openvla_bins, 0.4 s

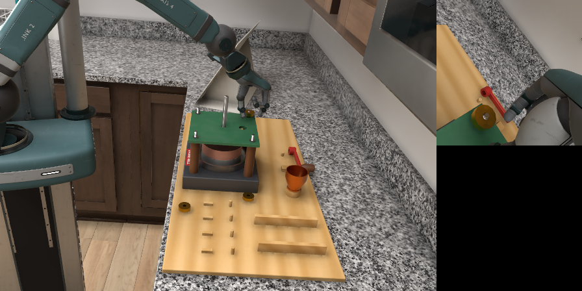R 94 -90 1128, -7 87 49, 95 -10 31, 20, tips 15 22 124, 15 71 125, 7 44 74. Base. Camera 1556, 8 -87 -49

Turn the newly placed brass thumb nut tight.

121 110 158 129 117 121 52 128 128 128 128 128 128 128 128 128 128 128 128
